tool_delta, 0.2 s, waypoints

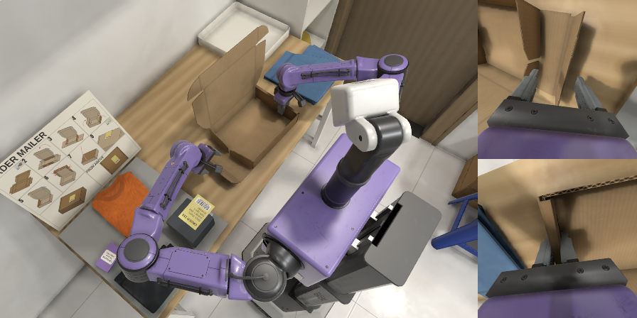R 173 1072 787, 0 100 2, -65 2 -76, 17. L -114 1024 515, 28 90 33, -59 44 -68, 71. Base. Camera 1867, -1 89 46, 100 1 0

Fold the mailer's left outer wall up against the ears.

R500502510498501499483 L498500538509500500500 B500500500
